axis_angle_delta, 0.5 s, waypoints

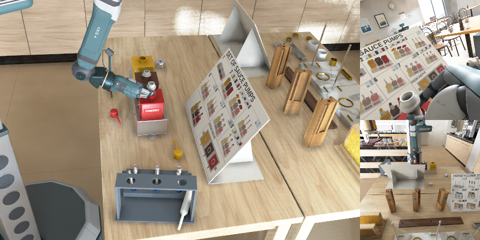R 402 -300 965, 87 -8 -48, -9 -100 0, 6, tips 17 32 124, 16 62 125, 6 45 63. Base. Camera -292 -1109 1723, 56 53 -64, 72 -69 7

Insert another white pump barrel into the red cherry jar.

position: 0.0 0.0 0.2; rotation: 0.02 0.49 -0.87 0.1; gripper: 2.7; thumb: -0.2 -1.5 0.0; index: 0.0 1.5 0.0; middle: 0.0 -0.2 0.6
base: 0.0 0.0 0.0
